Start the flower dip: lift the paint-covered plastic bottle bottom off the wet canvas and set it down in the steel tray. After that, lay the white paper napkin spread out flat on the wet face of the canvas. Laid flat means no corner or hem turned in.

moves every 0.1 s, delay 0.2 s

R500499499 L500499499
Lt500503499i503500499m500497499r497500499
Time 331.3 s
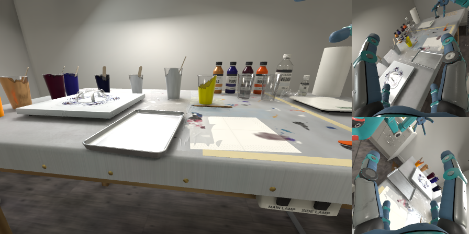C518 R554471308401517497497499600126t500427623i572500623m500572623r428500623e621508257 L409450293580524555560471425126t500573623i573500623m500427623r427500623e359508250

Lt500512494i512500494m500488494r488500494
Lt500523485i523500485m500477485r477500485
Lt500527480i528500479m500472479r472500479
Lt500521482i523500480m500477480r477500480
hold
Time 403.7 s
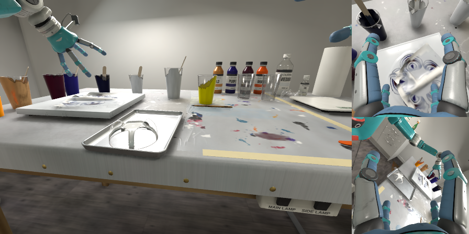C518 R554471308401517497497500600126t500427623i572500623m500572623r428500623e621508257 L419494400531571563585449516126t500573623i573500623m500426623r427500623e389480300

L509482486501489500500
L506488491500493500500
L503493495500496500500
hold
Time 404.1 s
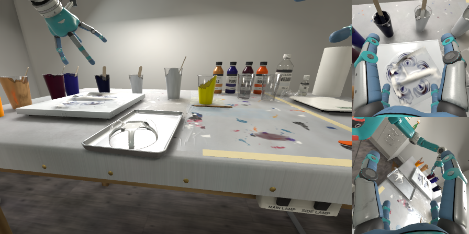C518 R554471308401517497497500600126t500427623i572500623m500572623r428500623e621508257 L424485392516570569580449532126t500573623i573500623m500427623r427500623e385479298

L500498498
hold
hold
hold
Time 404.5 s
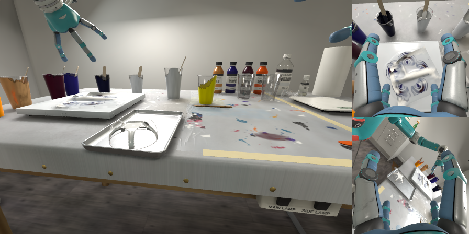C518 R554471308401517497497500600126t500427623i572500623m500572623r428500623e621508257 L424483391514571570579450535126t500573623i573500623m500427623r427500623e385478298

hold
hold
hold
hold
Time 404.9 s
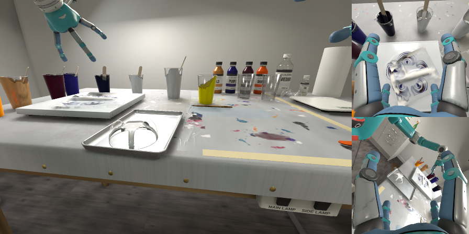C518 R554471308401517497497500600126t500427623i572500623m500572623r428500623e621508257 L424483391514571570579450535126t500573623i573500623m500427623r427500623e385478298

hold
hold
hold
hold
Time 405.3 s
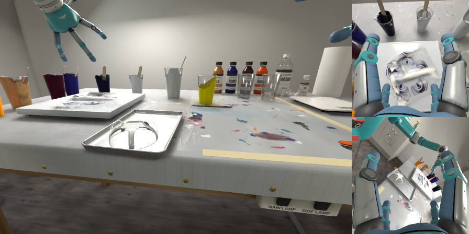C518 R554471308401517497497500600126t500427623i572500623m500572623r428500623e621508257 L424483391514571570579450535126t500573623i573500623m500427623r427500623e385478298

done
